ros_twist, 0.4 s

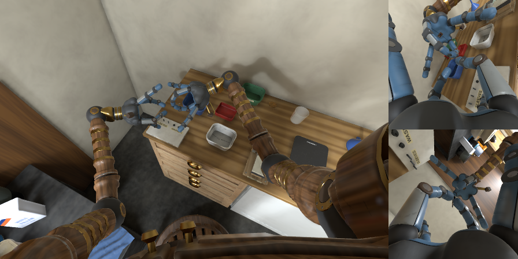R 669 -43 205, -2 93 -37, -1 37 93, 5, tips 0 -12 163, 135 0 167, 0 13 163, -138 0 165. L 669 8 197, 4 -99 -17, -100 -4 0, 23, tips 0 21 179, 146 0 158, 0 -21 179, -146 0 158. Base. Head -13 58. Camera 105 -16 910, 51 -11 -85, -22 -98 0

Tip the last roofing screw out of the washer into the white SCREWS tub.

right_twist: {linear: {x: -0.055, y: -0.175, z: 0.000}, angular: {x: -0.04, y: 0.01, z: -0.38}}
right_gripper: {position: 0.000}
right_thumb: {thumb_x: 0.000, thumb_y: 0.000, thumb_z: 0.000}
right_index: {index_x: 0.000, index_y: 0.000, index_z: 0.000}
right_middle: {middle_x: 0.000, middle_y: 0.000, middle_z: 0.000}
right_ring: {ring_x: 0.000, ring_y: 0.000, ring_z: 0.000}
left_twist: {linear: {x: -0.001, y: 0.060, z: -0.001}, angular: {x: 0.00, y: 0.00, z: 0.10}}
left_gripper: {position: 0.023}
left_thumb: {thumb_x: 0.000, thumb_y: 0.000, thumb_z: 0.000}
left_index: {index_x: 0.000, index_y: 0.000, index_z: 0.000}
left_middle: {middle_x: 0.000, middle_y: 0.000, middle_z: 0.000}
left_ring: {ring_x: 0.000, ring_y: 0.000, ring_z: 0.000}
cmd_vel: {linear: {x: 0.000, y: 0.000}, angular: {z: 0.000}}
head: {pan: 0.00, tilt: 0.00}
